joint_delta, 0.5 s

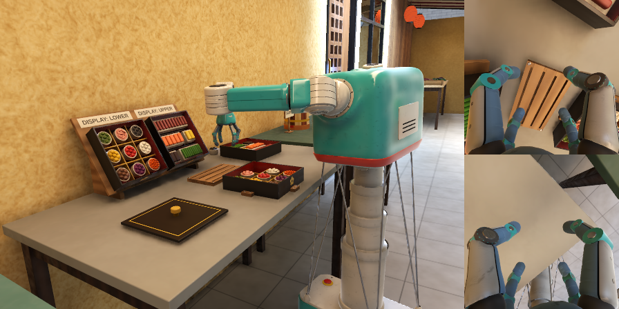R joints 77 79 -71 137 93 -83 -111, 326 -270 894, 0 0 -100, -99 -10 0, 80, tips 0 -47 123, 47 0 123, 0 46 123, -46 0 123. L joints 80 49 -66 88 -92 93 -49, 519 207 896, 0 0 -100, -23 -97 0, 82, tips 0 48 123, 47 0 123, 0 -47 123, -47 0 123. Torso joints 372. Base. Camera -479 1197 1188, 68 -69 -24, -72 -69 -4

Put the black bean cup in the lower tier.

R501498500501499500503499t500500500i500500500m500500500r501500500 L499502500503500500501501t500500500i500500500m500500500r500500500 B514487676
